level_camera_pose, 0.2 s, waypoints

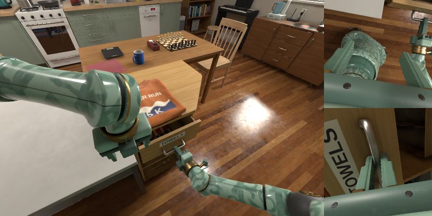R 74 651 326, -42 36 84, 17 93 -31, 12. L -86 337 168, -5 99 11, 91 0 42, 79. Base. Head 0 46. Camera 1285, 0 72 70, 100 0 0
R518663331458536584517593469012 L478584292495599511591500542079 B500500500 E500500

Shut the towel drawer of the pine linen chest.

R516663336459535584516594468006 L475583290495599509588500548081
